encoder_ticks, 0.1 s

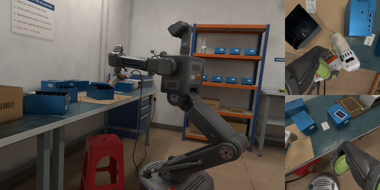R joints 79 64 -54 106 90 -86 81, 477 -246 911, -12 64 -76, 83 -35 -43, 0, tips 21 44 80, 18 48 124, 6 43 75, -10 40 66, -22 39 60. L joints 94 20 -75 72 95 -89 125, 554 -8 902, -13 -80 -59, -33 -53 78, 49, tips 15 -15 124, 21 -80 125, 4 -79 125, -13 -78 121, -28 -77 109. Torso joints 227. Base. Camera -635 1286 965, 60 -79 -12, -79 -61 7
2950,2781,1429,3255,3077,1071,2964,0,21,44,80,18,48,124,6,43,75,-10,40,66,-22,39,60,3119,2275,1198,2873,3134,1039,3468,49,15,-15,124,21,-80,125,4,-79,125,-13,-78,121,-28,-77,109,227,0,0,2048

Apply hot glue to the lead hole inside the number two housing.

2945,2783,1436,3259,3073,1095,2838,0,21,44,81,18,47,125,6,43,75,-10,39,67,-22,39,60,3117,2290,1259,2810,3214,1037,3484,34,16,-32,121,21,-69,124,4,-74,124,-13,-76,121,-27,-76,109,225,0,0,2048
